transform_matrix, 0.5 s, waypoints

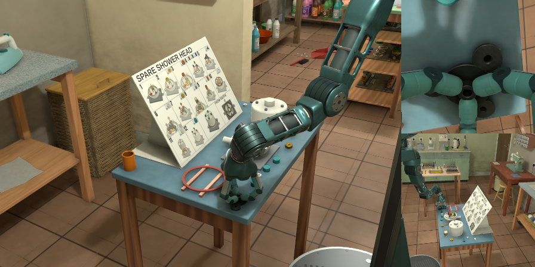R 409 236 3, 0 0 -100, -43 90 0, 13, tips 0 -16 136, 12 7 136, -13 7 136. Base. Camera 302 1232 766, 18 -86 -48, -98 -19 -2
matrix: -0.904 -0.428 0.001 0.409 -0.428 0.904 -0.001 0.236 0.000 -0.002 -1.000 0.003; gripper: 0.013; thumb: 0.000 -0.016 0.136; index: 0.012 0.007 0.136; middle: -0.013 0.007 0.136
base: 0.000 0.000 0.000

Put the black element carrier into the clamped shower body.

matrix: -0.871 -0.491 0.002 0.411 -0.491 0.871 0.000 0.184 -0.002 -0.001 -1.000 0.051; gripper: 0.000; thumb: 0.000 -0.011 0.133; index: 0.007 0.004 0.132; middle: -0.007 0.004 0.132
